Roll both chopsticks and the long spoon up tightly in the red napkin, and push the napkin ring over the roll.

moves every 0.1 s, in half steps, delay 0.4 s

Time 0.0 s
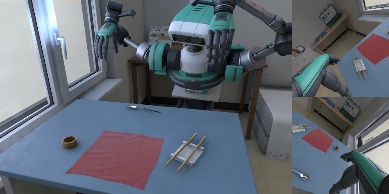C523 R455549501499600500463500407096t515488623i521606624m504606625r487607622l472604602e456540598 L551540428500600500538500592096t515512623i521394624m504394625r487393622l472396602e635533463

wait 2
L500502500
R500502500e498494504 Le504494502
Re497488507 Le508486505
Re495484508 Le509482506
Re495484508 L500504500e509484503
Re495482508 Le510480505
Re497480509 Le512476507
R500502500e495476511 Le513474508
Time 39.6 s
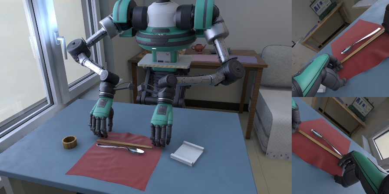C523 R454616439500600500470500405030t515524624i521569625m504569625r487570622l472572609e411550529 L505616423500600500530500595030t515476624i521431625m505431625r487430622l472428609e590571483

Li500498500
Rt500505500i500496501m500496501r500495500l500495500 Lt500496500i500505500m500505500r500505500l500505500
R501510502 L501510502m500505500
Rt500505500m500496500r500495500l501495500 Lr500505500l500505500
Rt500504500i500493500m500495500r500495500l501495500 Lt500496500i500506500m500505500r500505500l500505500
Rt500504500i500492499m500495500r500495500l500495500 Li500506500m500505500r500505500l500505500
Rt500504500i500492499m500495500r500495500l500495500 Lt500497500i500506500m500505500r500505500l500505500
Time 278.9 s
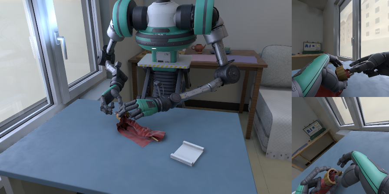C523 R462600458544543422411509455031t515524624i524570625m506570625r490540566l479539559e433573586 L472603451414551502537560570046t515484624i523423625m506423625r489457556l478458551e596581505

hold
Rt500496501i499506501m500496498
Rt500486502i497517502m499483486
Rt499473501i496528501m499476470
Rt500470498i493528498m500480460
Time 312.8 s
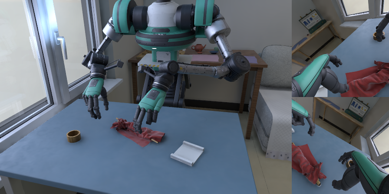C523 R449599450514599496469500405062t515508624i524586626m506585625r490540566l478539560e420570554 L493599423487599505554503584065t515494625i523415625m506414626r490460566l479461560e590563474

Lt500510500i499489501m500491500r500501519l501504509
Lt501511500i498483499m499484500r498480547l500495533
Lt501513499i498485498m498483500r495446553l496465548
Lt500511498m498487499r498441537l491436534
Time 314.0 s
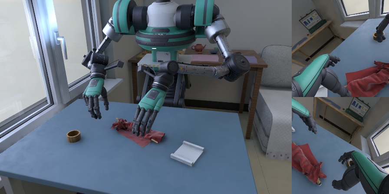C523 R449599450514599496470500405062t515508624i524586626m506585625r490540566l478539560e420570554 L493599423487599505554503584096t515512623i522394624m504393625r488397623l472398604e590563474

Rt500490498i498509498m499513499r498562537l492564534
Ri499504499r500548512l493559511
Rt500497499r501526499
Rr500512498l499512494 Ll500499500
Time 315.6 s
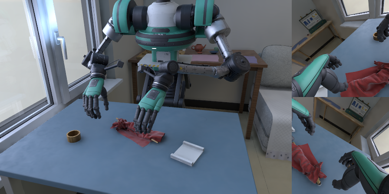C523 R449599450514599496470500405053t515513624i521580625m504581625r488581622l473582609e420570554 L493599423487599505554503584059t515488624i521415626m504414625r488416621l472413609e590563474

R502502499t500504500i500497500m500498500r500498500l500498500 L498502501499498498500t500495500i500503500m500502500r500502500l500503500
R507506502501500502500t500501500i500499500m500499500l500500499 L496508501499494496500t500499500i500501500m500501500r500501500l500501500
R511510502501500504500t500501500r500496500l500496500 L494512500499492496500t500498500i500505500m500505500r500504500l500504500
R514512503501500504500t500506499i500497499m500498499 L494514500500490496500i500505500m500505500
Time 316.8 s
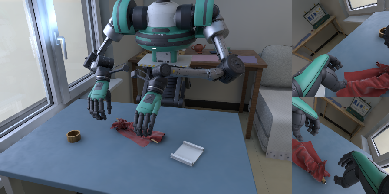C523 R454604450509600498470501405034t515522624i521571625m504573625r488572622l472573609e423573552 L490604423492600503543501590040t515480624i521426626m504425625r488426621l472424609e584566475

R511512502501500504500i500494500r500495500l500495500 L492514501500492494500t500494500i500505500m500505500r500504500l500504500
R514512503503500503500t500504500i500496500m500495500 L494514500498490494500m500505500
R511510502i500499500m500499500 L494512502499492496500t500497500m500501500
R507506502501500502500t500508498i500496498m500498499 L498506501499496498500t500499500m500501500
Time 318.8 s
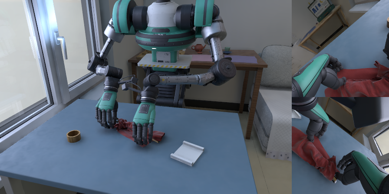C523 R459615451504600501470502405013t515534624i521561625m504563625r488560622l472562609e428576552 L489615425499600501531499595025t515473624i521434625m504433625r488432621l472430609e578569477

hold
hold
hold
R500502500 L500502500
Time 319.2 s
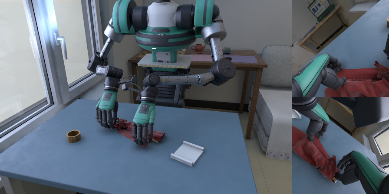C523 R459615451504600501470502405015t515532625i521562626m504562625r488563622l472565609e428576552 L489615425499600501531499595025t515473624i521434625m504433625r488432621l472430609e578569477

R500506500 L500506500
R500508500 L499508503
R500508500 L499508503
R500508500 L501510502
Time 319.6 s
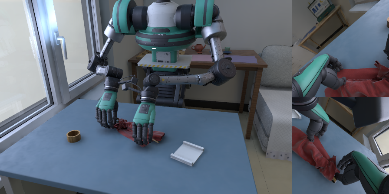C523 R459615451504600501470502405016t515531624i521562626m504562625r488563622l472565609e428576552 L489615425499600501531499595025t515473624i521434625m504433625r488432621l472430609e578569477

R500506500
Lt501500500
R500504500m500501501
hold
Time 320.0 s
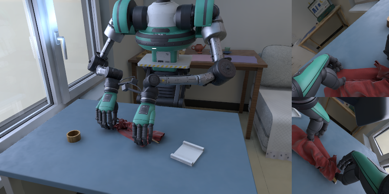C523 R459617451504600501470502405016t515531624i521562626m504562625r488563622l472565609e428576552 L488616425498600501531499595024t514473624i521434625m504434625r488432621l472430609e578569477

Lm499499501
hold
Ri501501500
Li501499500
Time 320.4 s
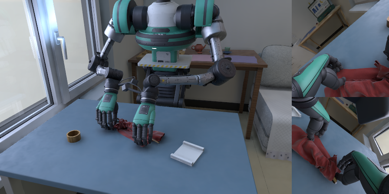C523 R459617451504600500470501405015t515531624i521562626m504562625r488563622l472565609e428576552 L488616425498600501531500595024t514473624i521434625m504434625r488432621l472430609e578569477

Rm500502501
Lt502499500
Ri499500500 Lm500498501
Li499500500
Lm501498501
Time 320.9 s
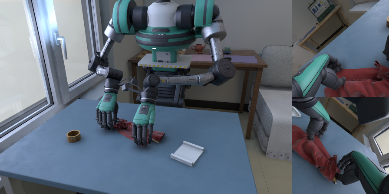C523 R459617451504600500470501405016t515531624i522563626m504562625r488563622l472565609e428576552 L488616425498600501531500595024t514473624i522433625m503434625r488432621l472430609e578569477

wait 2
Li500501500
Rt499499500m500503502
Lt501500501
hold
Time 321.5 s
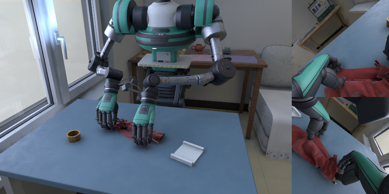C523 R459617451504600500470501405016t515531624i521563626m504562625r488563622l472565609e428576552 L489616425498600501531500595024t515473624i521433625m504434625r488432621l472430609e578569477

hold
Rt501501500 L500510500
Lt501501500m499498501
Rm499503501
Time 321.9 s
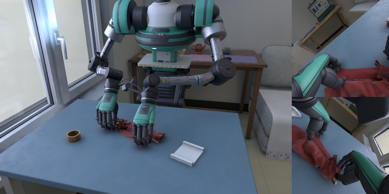C523 R459617451504600500470501405017t514531624i521563626m504562625r488563622l472565609e428576552 L489616425498600501531500595024t515472625i521434625m504434625r488432621l472430609e578569477

hold
Rm499504501
hold
hold
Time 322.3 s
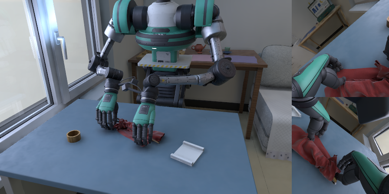C523 R459617451504600500470501405016t515531624i521563626m504562625r488563622l472565609e428576552 L488616425498600501531499595024t515472625i521434625m504433625r488432621l472430609e578569477

Rm500503502
Rt500499500
hold
Rm501503502 Lm500498501
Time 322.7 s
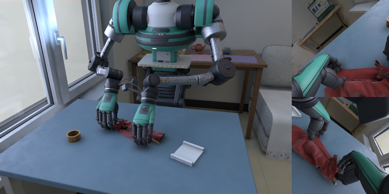C523 R459617451504600500470501405016t515532624i521563626m503563625r488563622l472565609e428576552 L488616425498600501531500595024t515473625i521434625m504434625r488432621l472430609e578569477

Lt502501500
hold
Rm500504502
hold
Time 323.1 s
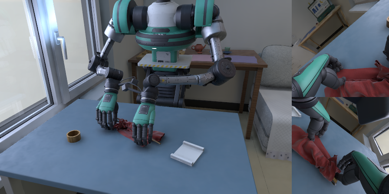C523 R459617451504600500470501405016t515531624i521563626m504562625r488563622l472565609e428576552 L488616425498600501531500595024t515473625i521434625m504434625r488432621l472430609e578569477

L502510499501500502500m500497501
L503510501501500504500
L503510501502498506500
Lt501501500
L500510500501500502500
hold
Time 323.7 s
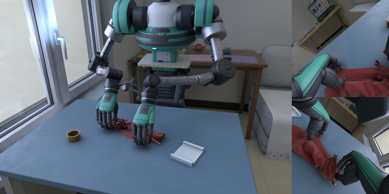C523 R459617451503600500470501405016t515531624i521563626m504562625r488563622l472565609e428576552 L489616425497600501531500595024t515473624i521434625m504434625r488432621l472430609e578569478

hold
Rt500504500i500496500m500498501r500496500l500496500 Lt501498500i500503500m500501501r500503500l500504500
Rt500505500i500495500m500495500r500494500l500494500 Lt500496500i500505500m500504500r500505500l500505500
Rt500505500i500494500 Ll500506500
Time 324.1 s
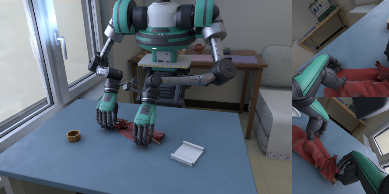C523 R459617451503600500470501405017t515531624i521563626m504562625r488563622l472565609e428576552 L488616425495600501530500595024t515473624i521434625m504433625r488432621l472430609e579570478

Rt500505500i500494500m500494500r500494500l501494500 L501508502t500496500i500505500m500504500r500505500l501506500
R502506499t500505500i500494500m500495500r500494500l501494500 Lt500496500i500505500m500504500r500505500l501506500
Rt500505500i500494500m500495500r500494500l501494500 L502508499t500496500i500505500m500504500r500505500l500506500
R501508502t500505500i500493499m500495500r500494499l500494500 Lt500495500i500505500m500504500r500505500l500506500
Rt500506500i500493498m500495500r500494499l500495500 Li500505500m500504501r500505500l500506500
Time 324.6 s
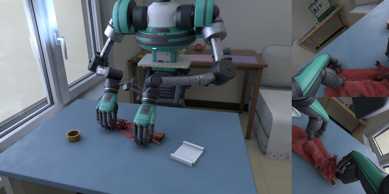C523 R458617451503600500470501405007t515535624i521557626m504558625r488558622l472559609e428576552 L488616425495600502530500595019t515472624i521438625m504437625r488437621l472436609e579570478

R500508500t500507499m500495500l500496500 Lt500495500i500506500m500504501r500505500l500506500
Rt500504499i500496499m500497500 Lt500495500i500506499m500504500r500505500l500506500
Rt501512496i499492497m500498499 Lt500494500i500506499m500505500r500505500l500505500
Rt502520492i499488495m500497497 Lt501494500i500505499m500505500r500505500
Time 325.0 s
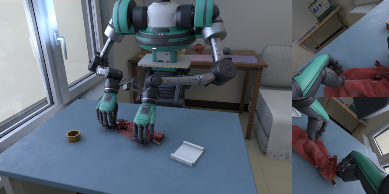C523 R459617451504600500470501405000t515539625i521552626m504552625r488550622l472552610e428576552 L488616425495600502530500595010t515468624i521444626m504442625r488443622l472443610e579570478

R500508500t503525489i498485494m500495497 Lt501493499m500505500r500505500
Lt501498499m500505500
L501508497t501491497i500504498m500501499
Lt502482494i499509497m500502498
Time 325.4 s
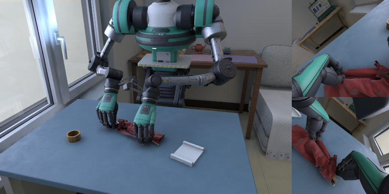C523 R459617451504600500470501405000t515540625i521551626m504549625r488547621l472549610e428576552 L488616425494600502530500595000t514464625i521450625m504448625r488449622l472450610e579570478

Rt505522491 Lt503475491i498512495m501503497
Lt503475490
R498508501 Li499514494
hold
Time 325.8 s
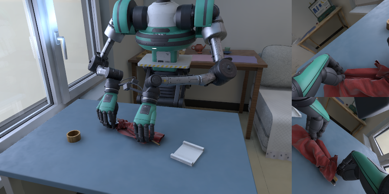C523 R459617451504600500470501405000t513543624i518551626m504548624r488547621l472549609e428576552 L488616425495600502530500595000t515464625i521451625m504451625r488453622l472451610e579570478

hold
Lm500505498
hold
hold
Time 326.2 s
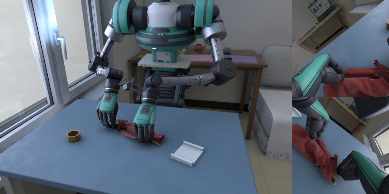C523 R459617451504600500470501405000t512543624i518551626m504548624r488547621l472549610e428576552 L488616425495600502530500595000t514462625i520449626m505450625r488453622l472451610e579570478

hold
R496502500 L500500500
R496494500 L500494500
R495488498 L502486499
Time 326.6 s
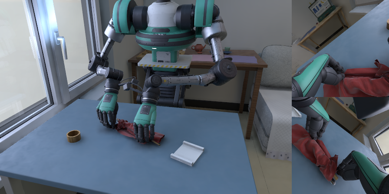C523 R459617451504600500470501405000t512543624i518551626m504548624r488547621l472549609e428576552 L489616425495600502530500595000t515461624i523450626m505450625r488453622l472451610e579570478

R495482498 L504480500
R492478496 L505476502
R490478495 L507474502
R488480496 L508474499
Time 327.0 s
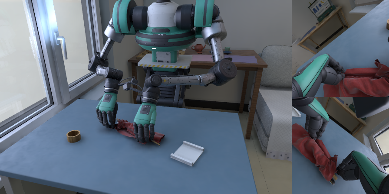C523 R458616451504600501470502405000t512543624i518551626m503548625r488547621l472549609e428576552 L489615425495600502530500595000t515461624i523450626m504451625r488453622l472451610e579569478

R488482496 L508478499
R492488496 L504486500
hold
hold
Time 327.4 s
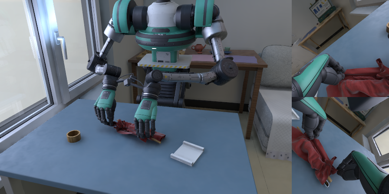C523 R457612450504600500470502405000t512543624i518551626m503548625r488547621l472549609e426575551 L490610425495600501530500595000t515461624i523450626m504451625r488453622l472451610e581569477

hold
hold
hold
hold
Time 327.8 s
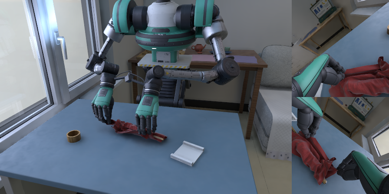C523 R455610450504600501470502405000t512543624i518551626m503548625r488547621l472549609e426574550 L491607425495600502530500595000t515461624i523450626m504451625r488453622l472451610e582568477

hold
hold
hold
hold
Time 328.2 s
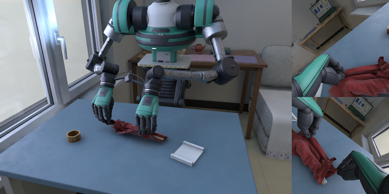C523 R455610450504600501470502405000t512543624i518551626m503548625r488547621l472549609e426574550 L491607425495600502530500595000t515461624i523450626m504451625r488453622l472451610e581568477

hold
hold
hold
hold
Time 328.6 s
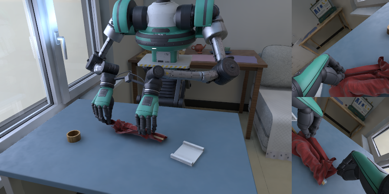C523 R455610450504600501470502405000t512543624i518551626m503548625r488547621l472549609e426574550 L491608425495600502530500595000t515461624i523450626m504451625r488453622l472451610e581568477

hold
hold
hold
hold
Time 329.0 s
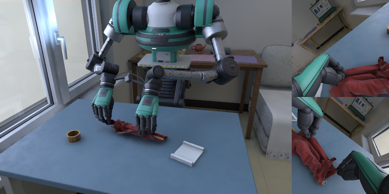C523 R455610450504600501470502405000t512543624i518551626m503548625r488547621l472549609e426574550 L491608425495600502530500595000t515461624i523450626m504451625r488453622l472451610e581568477

hold
hold
hold
hold
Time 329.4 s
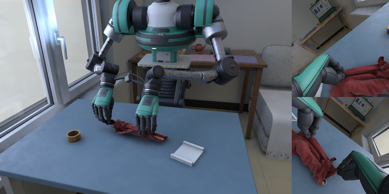C523 R455610450504600501470502405000t512543624i518551626m503548625r488547621l472549609e426574550 L491608425495600502530500595000t515461624i523450626m504451625r488453622l472451610e581568477

hold
hold
hold
hold
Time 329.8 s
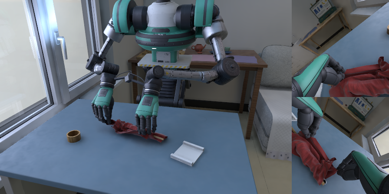C523 R455610450504600501470502405000t512543624i518551626m503548625r488547621l472549609e426574550 L491608425495600502530500595000t515461624i523450626m504451625r488453622l472451610e581568477

hold
hold
hold
hold
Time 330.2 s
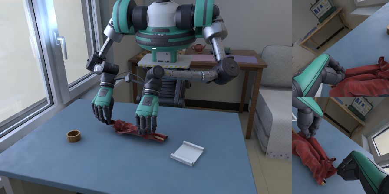C523 R455610450504600501470502405000t512543624i518551626m503548625r488547621l472549609e426574550 L491608425495600502530500595000t515461624i523450626m504451625r488453622l472451610e581568477

hold
hold
hold
R500486500 L507490502
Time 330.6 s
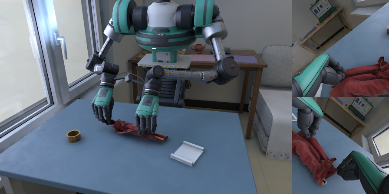C523 R455610450504600501470502405000t512543624i518551626m503548625r488547621l472549609e426574550 L491608425495600502530500595000t515461624i523450626m504451625r488453622l472451610e581568477

R499474498 L511480502
R497468497 L513476501
R497470497 L513476501
R497470497 L513476501
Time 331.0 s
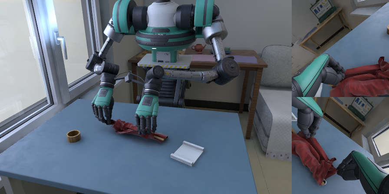C523 R455610450504600501470502405000t512543624i518551626m503548625r488547621l472549609e426574550 L491607425495600502530500595000t515461624i523450626m504451625r488453622l472451610e582568477

R497470499 L513476501
R497470499 L513476501
R497470497 L513476500
R499470496 L513476501
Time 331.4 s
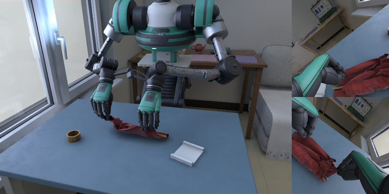C523 R455603449504600501470502405000t512543624i518551626m503548625r488547621l472549609e425573548 L494602426495600501530500595000t515461624i523450626m504451625r488453622l472451610e585567476

R499470496 L513478501
R497470497 L513476501e512488493
R497472499 L513478500
R497482499 L507486502
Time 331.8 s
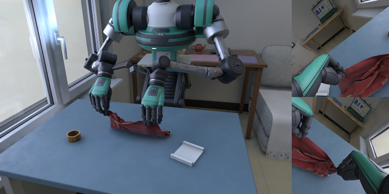C523 R454597449504600500470502405000t512543624i518551626m503548625r488547621l472549609e424572546 L497597426495600501530500595000t515461624i523450626m504451625r488453622l472451610e587566476

R500494500
hold
hold
hold
